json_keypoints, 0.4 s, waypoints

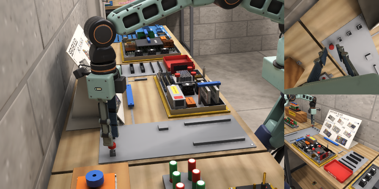R 672 228 68, 0 0 -100, -34 -94 0, 37. Base. Camera 637 1000 511, -7 -92 -40, -99 10 -6
{"arm": {"points": [671.1, 228.1, 187.6, 681.3, 255.3, 67.7, 661.8, 201.6, 67.4]}, "base": [0.0, 0.0, 0.000]}

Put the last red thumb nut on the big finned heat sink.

{"arm": {"points": [671.9, 227.5, 170.5, 682.6, 254.8, 50.7, 663.0, 201.2, 50.4]}, "base": [0.0, -0.1, 0.000]}
